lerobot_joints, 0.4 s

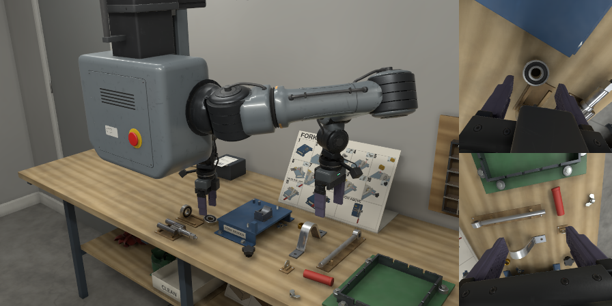R joints 105 57 -122 120 -69 -3 60, 395 -296 206, 0 0 -100, -100 -1 0, 94. L joints 79 38 -118 108 -60 -18 86, 375 192 60, 0 0 -100, -95 -32 0, 70. Torso joints 569. Base. Camera -702 -908 818, 70 63 -34, 67 -75 -3
{"right_j1.pos": 104.8, "right_j2.pos": 57.0, "right_j3.pos": -121.8, "right_j4.pos": 120.3, "right_j5.pos": -69.2, "right_j6.pos": -2.6, "right_j7.pos": 60.2, "right_grip.pos": 100, "left_j1.pos": 79.3, "left_j2.pos": 37.8, "left_j3.pos": -117.5, "left_j4.pos": 108.0, "left_j5.pos": -59.6, "left_j6.pos": -18.3, "left_j7.pos": 86.3, "left_grip.pos": 74, "t1.pos": 569.1, "forward.pos": 0.0, "left.pos": 0.0, "turn_left.pos": 0.0}

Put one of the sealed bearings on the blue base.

{"right_j1.pos": 104.8, "right_j2.pos": 57.0, "right_j3.pos": -121.7, "right_j4.pos": 120.3, "right_j5.pos": -69.2, "right_j6.pos": -2.6, "right_j7.pos": 60.2, "right_grip.pos": 100, "left_j1.pos": 74.4, "left_j2.pos": 35.0, "left_j3.pos": -119.5, "left_j4.pos": 101.0, "left_j5.pos": -54.0, "left_j6.pos": -19.6, "left_j7.pos": 75.9, "left_grip.pos": 74, "t1.pos": 569.1, "forward.pos": -0.1, "left.pos": 0.0, "turn_left.pos": 0.0}
